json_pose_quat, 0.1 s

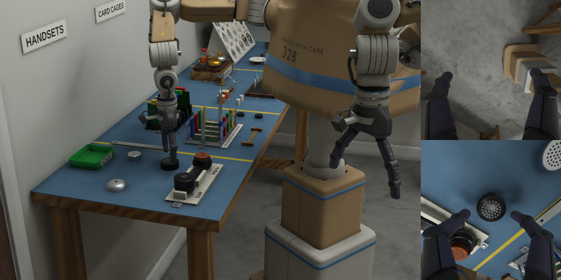R 365 -289 45, 0 0 -100, -29 -96 0, 68, tips 0 -43 146, 0 42 147. L 361 434 266, 0 0 -100, 0 -100 0, 126, tips 0 75 146, 0 -74 147. Base. Camera 1124 1047 754, -52 -76 -40, -82 57 -2
{"right": {"position": [0.365, -0.289, 0.045], "rotation": [0.001, 0.989, -0.145, 0.000], "gripper": 0.068, "thumb": [0.000, -0.043, 0.146], "index": [0.000, 0.042, 0.147]}, "left": {"position": [0.361, 0.434, 0.266], "rotation": [0.001, 1.000, 0.000, -0.001], "gripper": 0.126, "thumb": [0.000, 0.075, 0.146], "index": [0.000, -0.074, 0.147]}, "base": [0.000, 0.000, 0.000]}

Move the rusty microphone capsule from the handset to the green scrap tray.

{"right": {"position": [0.357, -0.278, 0.077], "rotation": [0.001, 0.997, -0.081, 0.000], "gripper": 0.059, "thumb": [0.000, -0.038, 0.146], "index": [0.000, 0.037, 0.147]}, "left": {"rotation": [0.000, 1.000, 0.000, 0.000]}}
